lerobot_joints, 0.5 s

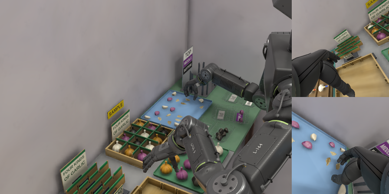R joints -3 20 32 91 14 -60 9, 418 -535 50, 2 -2 -100, 80 -60 3, 36, tips 13 15 105, 20 63 105, 6 64 105, -8 34 55, -18 33 50. L joints 56 60 -78 133 30 -78 76, 437 181 198, 0 0 -100, -100 0 0, 81, tips 13 10 103, 18 -89 104, 3 -90 105, -11 -90 102, -24 -88 86. Torso joints 830. Base. Camera 264 1099 1033, 20 -83 -52, -98 -22 -3
{"right_j1.pos": -3.3, "right_j2.pos": 20.3, "right_j3.pos": 31.7, "right_j4.pos": 91.3, "right_j5.pos": 13.5, "right_j6.pos": -60.5, "right_j7.pos": 8.6, "right_grip.pos": 45, "right_thumb_x.pos": 12.7, "right_thumb_y.pos": 15.1, "right_thumb_z.pos": 104.6, "right_index_x.pos": 19.5, "right_index_y.pos": 63.2, "right_index_z.pos": 105.4, "right_middle_x.pos": 5.7, "right_middle_y.pos": 64.1, "right_middle_z.pos": 105.3, "right_ring_x.pos": -8.2, "right_ring_y.pos": 33.7, "right_ring_z.pos": 55.4, "right_little_x.pos": -18.0, "right_little_y.pos": 32.8, "right_little_z.pos": 50.2, "left_j1.pos": 55.9, "left_j2.pos": 59.8, "left_j3.pos": -77.8, "left_j4.pos": 133.0, "left_j5.pos": 30.0, "left_j6.pos": -77.9, "left_j7.pos": 76.1, "left_grip.pos": 100, "left_thumb_x.pos": 12.7, "left_thumb_y.pos": 10.3, "left_thumb_z.pos": 103.3, "left_index_x.pos": 17.7, "left_index_y.pos": -89.0, "left_index_z.pos": 104.3, "left_middle_x.pos": 3.4, "left_middle_y.pos": -89.5, "left_middle_z.pos": 105.2, "left_ring_x.pos": -10.5, "left_ring_y.pos": -90.1, "left_ring_z.pos": 102.1, "left_little_x.pos": -23.6, "left_little_y.pos": -87.9, "left_little_z.pos": 85.7, "t1.pos": 830.1, "forward.pos": 0.0, "left.pos": 0.0, "turn_left.pos": 0.0}

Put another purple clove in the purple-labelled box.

{"right_j1.pos": 18.4, "right_j2.pos": 20.0, "right_j3.pos": 25.7, "right_j4.pos": 68.6, "right_j5.pos": -4.4, "right_j6.pos": -56.6, "right_j7.pos": 21.1, "right_grip.pos": 45, "right_thumb_x.pos": 12.8, "right_thumb_y.pos": 14.9, "right_thumb_z.pos": 104.6, "right_index_x.pos": 19.5, "right_index_y.pos": 63.3, "right_index_z.pos": 105.4, "right_middle_x.pos": 5.6, "right_middle_y.pos": 64.1, "right_middle_z.pos": 105.3, "right_ring_x.pos": -8.2, "right_ring_y.pos": 34.0, "right_ring_z.pos": 54.9, "right_little_x.pos": -17.8, "right_little_y.pos": 32.8, "right_little_z.pos": 50.3, "left_j1.pos": 55.8, "left_j2.pos": 60.0, "left_j3.pos": -77.8, "left_j4.pos": 133.3, "left_j5.pos": 30.0, "left_j6.pos": -78.0, "left_j7.pos": 76.2, "left_grip.pos": 100, "left_thumb_x.pos": 12.7, "left_thumb_y.pos": 10.3, "left_thumb_z.pos": 103.3, "left_index_x.pos": 17.7, "left_index_y.pos": -89.0, "left_index_z.pos": 104.3, "left_middle_x.pos": 3.4, "left_middle_y.pos": -89.5, "left_middle_z.pos": 105.2, "left_ring_x.pos": -10.5, "left_ring_y.pos": -90.1, "left_ring_z.pos": 102.1, "left_little_x.pos": -23.6, "left_little_y.pos": -87.9, "left_little_z.pos": 85.7, "t1.pos": 830.1, "forward.pos": 0.0, "left.pos": 0.0, "turn_left.pos": 0.0}
